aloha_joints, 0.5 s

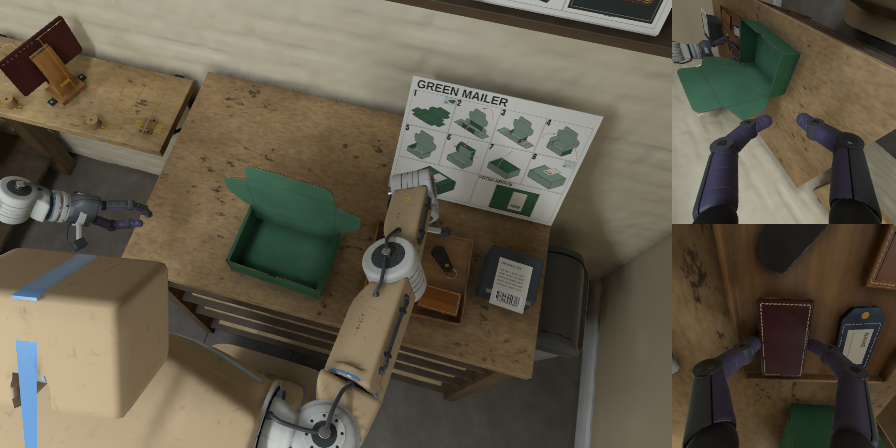R joints 79 12 -115 23 -67 23 -76, 505 -322 888, -1 5 -100, -100 -5 0, 53, tips 0 -35 146, 0 34 147. L joints 47 80 -57 134 -41 0 74, 340 226 1061, 35 -66 -67, -31 59 -74, 28, tips 0 23 146, 0 -22 147. Torso joints 604. Base. Camera 21 -300 2073, 38 11 -92, 28 -96 0
[0.826, 1.401, -0.986, 2.335, -0.720, 0.008, 1.299, 0.22, 0.000, 0.023, 0.146, 0.000, -0.022, 0.147, 1.382, 0.212, -2.007, 0.393, -1.178, 0.406, -1.322, 0.42, 0.000, -0.035, 0.146, 0.000, 0.034, 0.147, 0.604, 0.000, 0.000, 0.000]

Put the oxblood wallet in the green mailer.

[0.825, 1.401, -0.987, 2.335, -0.718, 0.007, 1.297, 0.22, 0.000, 0.023, 0.146, 0.000, -0.022, 0.147, 1.484, 0.340, -1.906, 0.660, -1.253, 0.284, -1.244, 0.30, 0.000, -0.025, 0.144, 0.000, 0.020, 0.144, 0.605, 0.000, 0.000, 0.000]
